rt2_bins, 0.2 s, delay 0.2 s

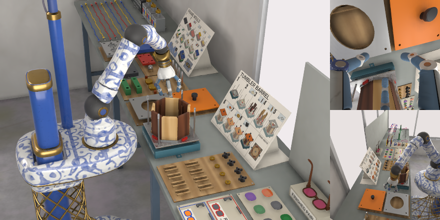R 467 247 130, 13 -15 -98, 72 -66 20, 81, tips 0 -49 147, 42 24 147, -42 25 147. Base. Camera -224 -1748 1349, 27 80 -53, 95 -32 0

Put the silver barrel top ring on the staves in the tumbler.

0 128 129 112 128 129 127 108 128 128 128 128 128 128 128 128 128 128 128 128
